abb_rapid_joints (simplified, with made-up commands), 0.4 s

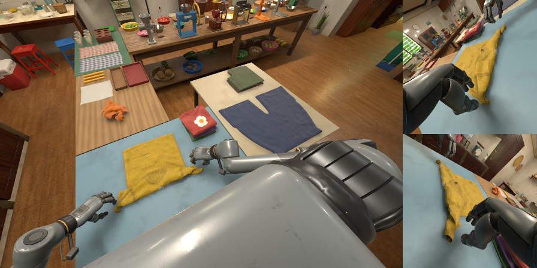R joints -7 65 -53 126 12 -25 23, 352 -145 80, 7 7 -99, 66 74 10, 32, tips 17 22 124, 26 71 125, 6 71 125, -15 71 121. L joints -26 71 -23 102 -60 24 95, 348 305 77, 6 -8 -99, -67 73 -10, 31, tips 17 -23 124, 26 -71 125, 6 -71 125, -15 -71 121. Torso joints 766. Base. Camera 111 -33 749, 49 -25 -83, -46 -89 0
T_ROB_R: MoveAbsJ [-7.4,64.7,-52.7,125.6,12.1,-25.4,23.1], v10, fine, tool0;
T_ROB_R: g_MoveTo 32.3;
T_ROB_R: Set_thumb [16.9,22.3,123.5];
T_ROB_R: Set_index [25.7,71.1,124.6];
T_ROB_R: Set_middle [5.6,71.1,124.5];
T_ROB_R: Set_ring [-14.8,71.4,121.2];
T_ROB_L: MoveAbsJ [-25.9,71.0,-23.0,102.0,-59.6,23.7,95.1], v10, fine, tool0;
T_ROB_L: g_MoveTo 31.2;
T_ROB_L: Set_thumb [16.7,-23.1,123.9];
T_ROB_L: Set_index [25.7,-70.7,124.8];
T_ROB_L: Set_middle [5.6,-71.0,125.0];
T_ROB_L: Set_ring [-14.7,-71.2,121.1];
Set_torso [766.4];
Set_base [0.0,0.0,0.0];

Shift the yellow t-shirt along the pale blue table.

T_ROB_R: MoveAbsJ [-6.8,52.4,-52.3,123.2,5.3,-35.8,27.0], v150, fine, tool0;
T_ROB_R: g_MoveTo 32.8;
T_ROB_R: Set_thumb [17.0,22.0,123.5];
T_ROB_R: Set_index [25.5,71.4,124.6];
T_ROB_R: Set_middle [5.6,71.5,124.5];
T_ROB_R: Set_ring [-14.5,71.7,121.2];
T_ROB_L: MoveAbsJ [-14.5,75.5,-36.1,105.2,-70.0,12.6,116.1], v150, fine, tool0;
T_ROB_L: g_MoveTo 32.3;
T_ROB_L: Set_thumb [16.8,-22.8,123.9];
T_ROB_L: Set_index [25.4,-70.9,124.7];
T_ROB_L: Set_middle [5.6,-71.1,125.0];
T_ROB_L: Set_ring [-14.5,-71.4,121.1];
Set_base [-0.2,0.0,0.0];
